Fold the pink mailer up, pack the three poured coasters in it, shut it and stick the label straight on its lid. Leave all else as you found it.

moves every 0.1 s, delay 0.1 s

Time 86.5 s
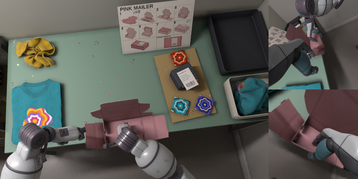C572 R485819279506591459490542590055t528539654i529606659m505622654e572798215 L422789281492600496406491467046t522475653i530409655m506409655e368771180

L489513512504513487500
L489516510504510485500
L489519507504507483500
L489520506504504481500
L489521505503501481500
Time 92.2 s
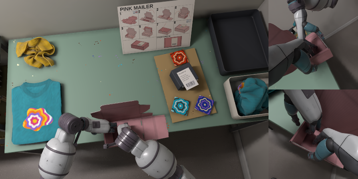C572 R485819279505591459490542590055t528539654i529606659m505623654e572798215 L457819294506600501401506487038t521466653i530408654m506406654e393786191

L498508501
L499507502t500498500
hold
hold
Lt500499500
hold
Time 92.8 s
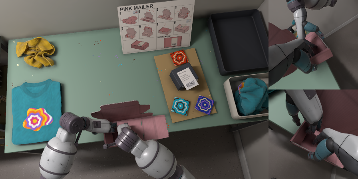C572 R485819279505591459490542590055t528539654i529606659m505623654e572798215 L457819294503600500401503487035t522463653i530408654m506406654e393786192

Lt500499500
hold
Lt500499500
hold
Lt499499500
hold
Lt500499500
hold
Lt500499500
hold
hold
Lt500499500
hold
hold
Lt500499500
hold
hold
hold
Lt500499500
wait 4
Lt499499500
hold
hold
hold
Lt500499500
hold
hold
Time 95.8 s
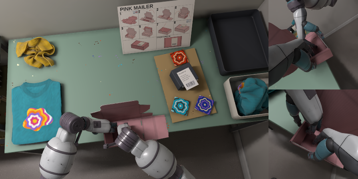C572 R485819279505591459490542590055t528539654i529606659m505623654e572798215 L457819294503600500401503487030t521457653i530408654m506406654e393786193

Lt500503500
Lt501497499i500503500m500502500
hold
L498508501
hold
hold
L498508501
hold
L498509501
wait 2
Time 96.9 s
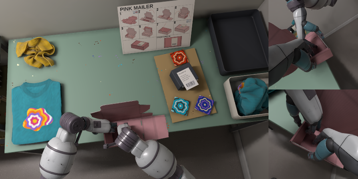C572 R485819278505591459490542590055t528539654i529606659m505623654e572798215 L457820294503600500401503487027t522456652i530409654m506407654e393786192

R500511495501500501500
R501513491508500502500
R501506488510499502500
R502495488508499502500
R504479489509499502500
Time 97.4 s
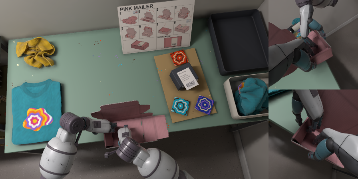C572 R486820276504596472489528595053t528541653i529606659m506622655e577801210 L457820294503600500401503487027t522456652i530409654m506407654e393786192

R508466488511499502500
R516461489512499504500
R525464494510500507500e534497491
R536476507506501512500 Lt500499500
R542489518501502516500
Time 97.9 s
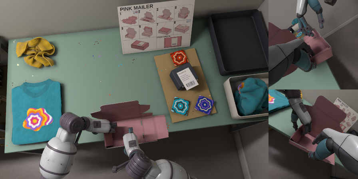C572 R493803272495600492487508599051t528543653i529606659m506622656e589801207 L457820294503600500401503487027t522456652i530409654m506407654e393786192

R546498525498502518500
R545500526498502519500
R543502525498503519500
R540502522498503519500
R537502520498503519500
